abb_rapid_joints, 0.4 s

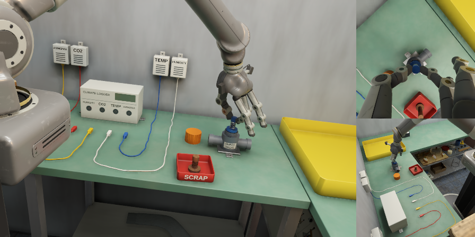R joints 20 52 -28 86 29 39 53, 612 -441 132, 23 -19 -95, -63 -78 0, 15, tips 0 -19 175, 30 97 176, 0 19 178, -30 95 176. Torso joints 885. Base. Camera -341 -361 507, 91 11 -40, 16 -98 10
MoveAbsJ [19.9,51.5,-27.9,86.1,28.9,38.9,53.5], vmax, fine, tool0;
g_MoveTo 15.3;
Set_thumb [0.0,-19.5,175.5];
Set_index [30.3,97.3,175.7];
Set_middle [0.0,19.1,177.6];
Set_ring [-30.3,94.7,176.2];
Set_torso [885.2];
Set_base [0.0,0.0,0.0];

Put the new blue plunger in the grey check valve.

MoveAbsJ [20.2,52.4,-27.3,86.0,29.7,37.8,53.3], vmax, fine, tool0;
g_MoveTo 0.6;
Set_thumb [0.0,-10.5,172.5];
Set_index [30.3,96.9,175.9];
Set_middle [0.0,5.3,173.2];
Set_ring [-30.3,94.5,176.3];
